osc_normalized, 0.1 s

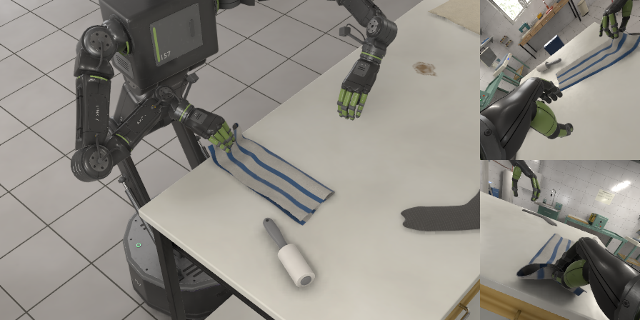R 315 3 54, 35 42 -84, 90 10 43, 0, tips 15 35 125, 21 49 125, 2 50 126, -12 47 120, -28 87 110. L 523 273 154, 3 -9 -100, -26 96 -9, 60, tips 15 -9 124, 21 -84 125, 4 -85 125, -12 -85 122, -26 -83 111. Camera 1570 -860 1421, -59 42 -69, 62 78 -6

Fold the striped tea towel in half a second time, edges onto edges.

[0.000, 0.000, 0.000, 0.000, 0.000, 0.000, 1.00, 0.000, 0.000, 0.000, 0.000, 0.000, 0.000, 0.000, 0.000, 0.000, 0.000, 0.000, 0.000, 0.000, 0.000, 0.000, 0.000, 0.000, 0.000, 0.000, 0.000, 0.000, -0.26, 0.000, 0.000, 0.000, 0.000, 0.000, 0.000, 0.000, 0.000, 0.000, 0.000, 0.000, 0.000, 0.000, 0.000, 0.000]
